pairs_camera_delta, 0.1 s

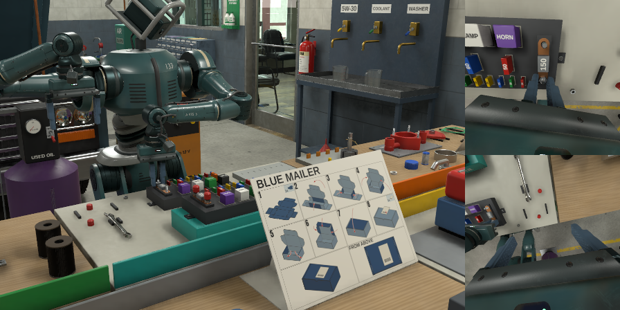R -430 -90 1352, 0 96 28, -84 16 -52, 110. L -232 82 1533, 1 96 29, -93 11 -35, 18. Base. Camera 1431, 0 -96 -29

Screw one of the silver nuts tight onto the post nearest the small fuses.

R: position x=+0 y=+0 z=+0 | L: position x=-2 y=+0 z=-1 rotation rx=+0.0 ry=-27.7 rz=-8.2 | base forward=+0 left=+0 turn_left=+0.0
